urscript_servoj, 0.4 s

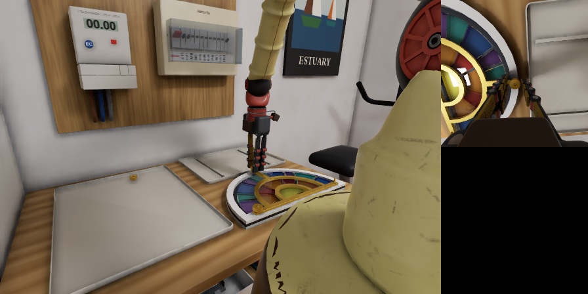R joints 46 30 34 79 0 37 -112, 461 -443 56, 0 0 -100, 92 -40 0, 32. Torso joints 292. Base. Camera 92 251 361, 57 -76 -30, -80 -60 0
servoj([0.8001, 0.5214, 0.5851, 1.3846, -0.0018, 0.6487, -1.9628])
rq_move(193)
set_torso([0.292])
set_base([0.000, 0.000, 0.0000])

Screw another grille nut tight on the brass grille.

servoj([0.7996, 0.5212, 0.5847, 1.3847, -0.0033, 0.6499, -2.3551])
rq_move(224)
